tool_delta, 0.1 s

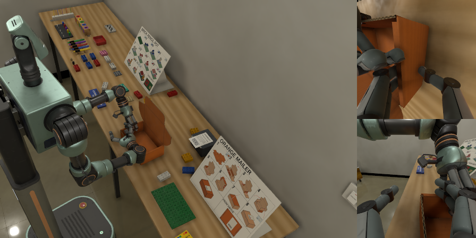R -248 1312 1264, -55 11 83, 82 -10 56, 75, tips 0 -46 145, 12 45 146, -12 47 146. L -174 1363 1319, 38 82 -44, -46 58 67, 8, tips 0 11 142, 12 -14 145, -12 -14 146. Base. Camera 2158, 4 69 72, 100 -6 0

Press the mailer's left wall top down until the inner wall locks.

R480493501502497511496t500501500i500498500m500497501 L500497499502500500504t500502500i500497500m500497500 B500500500
